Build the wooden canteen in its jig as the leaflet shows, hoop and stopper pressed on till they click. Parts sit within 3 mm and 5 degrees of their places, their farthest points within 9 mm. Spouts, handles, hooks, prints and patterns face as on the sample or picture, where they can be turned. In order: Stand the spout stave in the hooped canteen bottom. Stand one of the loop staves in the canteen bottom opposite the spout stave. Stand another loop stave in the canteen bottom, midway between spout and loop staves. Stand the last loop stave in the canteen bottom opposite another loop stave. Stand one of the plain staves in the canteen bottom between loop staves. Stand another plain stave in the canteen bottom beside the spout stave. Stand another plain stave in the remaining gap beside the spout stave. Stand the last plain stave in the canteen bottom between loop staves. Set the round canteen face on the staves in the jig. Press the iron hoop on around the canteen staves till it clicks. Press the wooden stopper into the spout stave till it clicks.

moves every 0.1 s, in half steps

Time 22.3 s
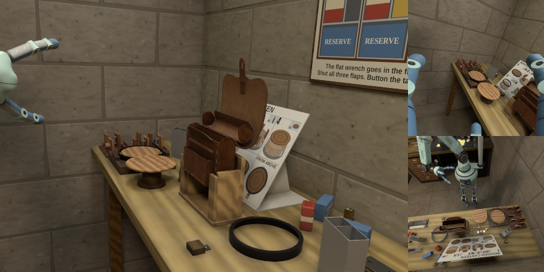C514 R419517413507507599597521491142t500418647i571541647m429541647e382439384

hold
B504501503
B513504511
B525508522
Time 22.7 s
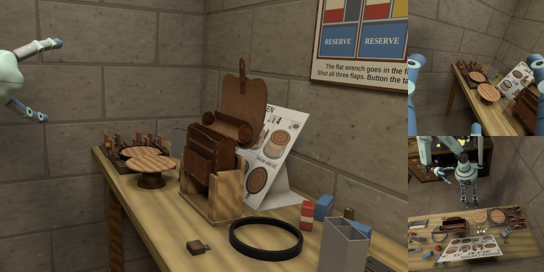C514 R421516417505507600598520493142t500418647i571541647m429541647e385439386

B537512533
B547515541
B554517546
B557519549
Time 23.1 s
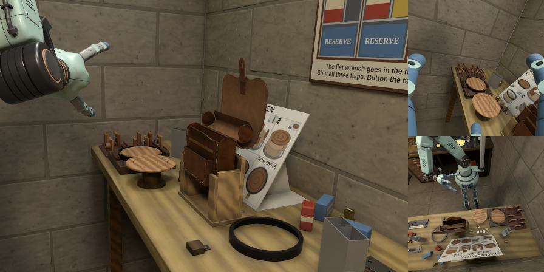C514 R439517440492507599598521506142t500418647i571541647m429541647e403439403

B558520551
B556519549
B552517545
B543514538
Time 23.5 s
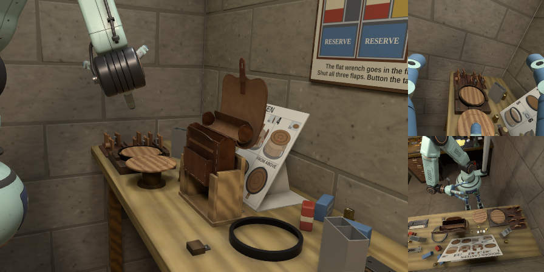C514 R454517470478507597596521520142t500418647i571541647m429541647e425439428

B533511530
B522507520
B510503509
hold
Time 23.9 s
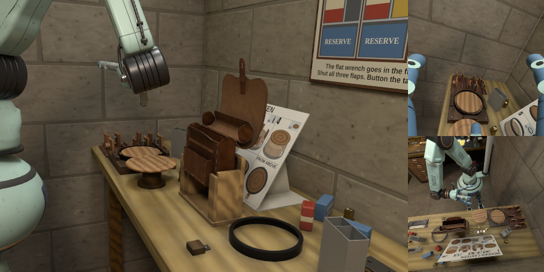C514 R457517481473507596594521525142t500418647i571541647m429541647e432439440

hold
hold
hold
hold
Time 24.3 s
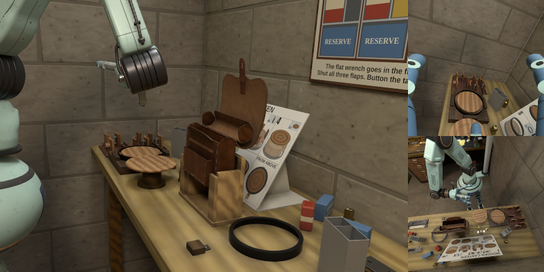C514 R457517480473507596595521525142t500418647i571541647m429541647e432439439

hold
hold
R489512508495494497500t500509500i492495500m508495500
R475526518487484491500t500512500i490494500m510494500
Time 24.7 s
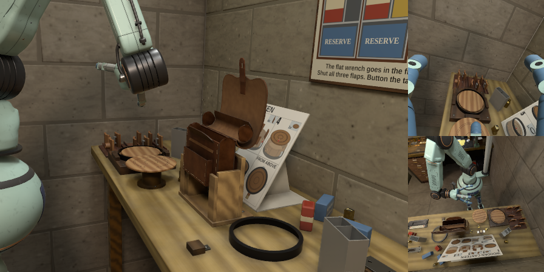C514 R455519481470510595594520528137t500423647i566538647m434538647e432439440

R457544525479472484500t500511500i491495500m509495500
R442558528471462478500t500508499i491495499m509495499
R439564522469456472500t500506500i491495500m509495500
R441566514471452469500t500505500i491495500m509495500
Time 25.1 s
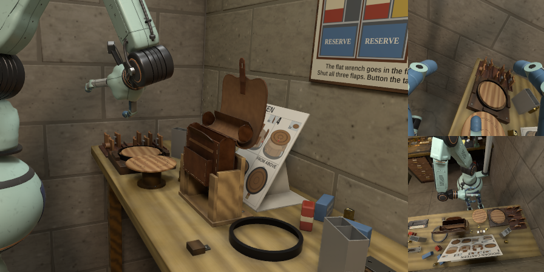C514 R442532486449536578585511551111t500435647i554531647m446531647e429437447

R448562504473450465500t500506500i490494500m510494500
R454560496475448462500t500507500i490494500m510494500
R464558490479446459500t500508500i490494500m510494500
R473556486481442458500t500508500i496498500m504498500
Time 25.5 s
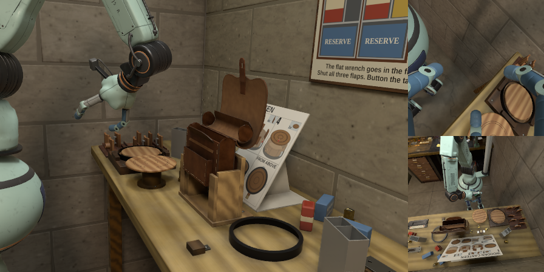C514 R432547484438564546560501580088t500443647i543525647m457525647e424435454

R488550485485440456500t500508500i496498500m504498500
R499546486489436453500t500508500
R512538490492432451500t500498500i496498500m504498500
R523534499495428450500t500507499i486492497m514492497
